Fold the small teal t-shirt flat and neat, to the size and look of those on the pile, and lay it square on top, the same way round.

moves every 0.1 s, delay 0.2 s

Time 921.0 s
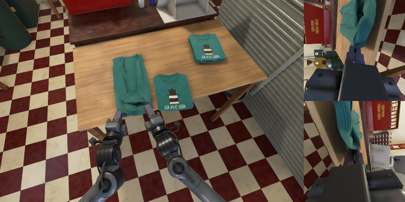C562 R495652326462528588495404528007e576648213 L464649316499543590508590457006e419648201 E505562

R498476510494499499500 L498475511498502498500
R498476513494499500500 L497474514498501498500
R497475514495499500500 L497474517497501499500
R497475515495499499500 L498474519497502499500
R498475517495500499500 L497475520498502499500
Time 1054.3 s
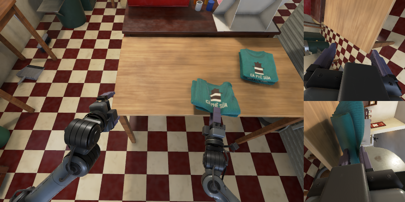C562 R572644317523500597500400500027e601640190 L463628314512569572512571430093e401640228 E505562

R499507498
R500508498501500500500
R500509498
R500509498
R499508499
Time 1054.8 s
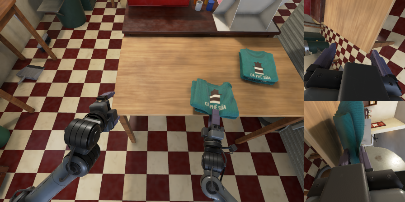C562 R572648316523500597500400500027e600640189 L463628314512569572512571430093e401640228 E505562

R499508499500500501500
R500509499
R500509499
R499509499
R499508499
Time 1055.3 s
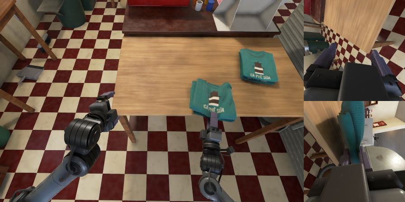C562 R571653315523500597500400500025e599640188 L463628314512569572512571430093e401640228 E505562

R500508500
R500509500
R500509499
R500508499
R499508499
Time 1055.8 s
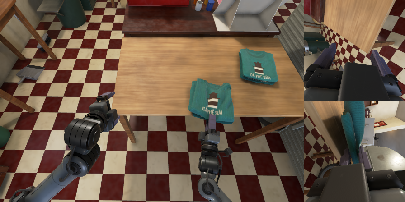C562 R571658314523500597500400500024e597641188 L463628314512569572512571430093e401640228 E505562

R499509499
R500508500
R500508500
R500508500
R500507500
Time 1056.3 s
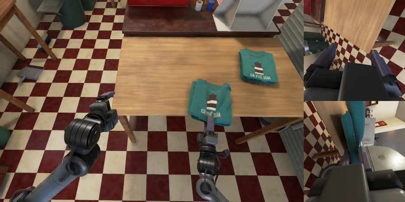C562 R571662314523499597500400499024e595642188 L463628314512569572512571430093e401640228 E505562

R500507500
R500506500
R500505500
hold
hold
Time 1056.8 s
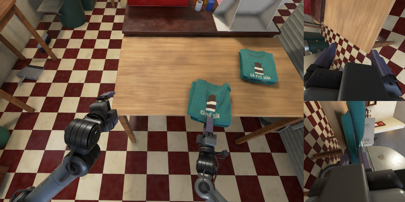C562 R571665314523497597500400497024e594642188 L463628314512569572512571430093e401640228 E505562

hold
hold
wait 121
R500504500497500500510
R500505500497500500508
R500506500
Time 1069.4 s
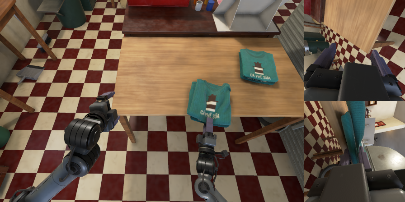C562 R571665314523497597499400497024e594642188 L463628314512569572512571430093e401640228 E505562

R500507500497500501512
R500504500
R500504500499500500508
R500504500
R500503500499500500504
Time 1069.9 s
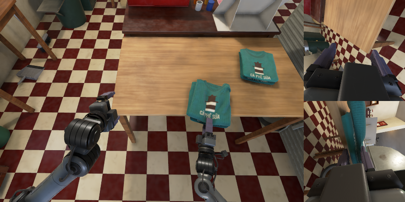C562 R571668314523499597500400499040e594643188 L463628314512569572512571430093e401640228 E505562

R500503500
R500503500500500500500
R500503500
hold
hold
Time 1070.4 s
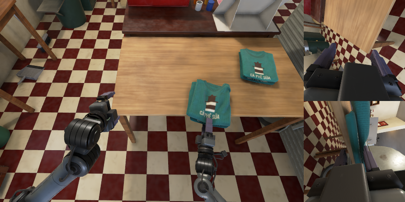C562 R571669314523500597500400500044e593643188 L463628314512569572512571430093e401640228 E505562

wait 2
R500501499
R499501498
R499501498
R499501497500500500503
R499501496
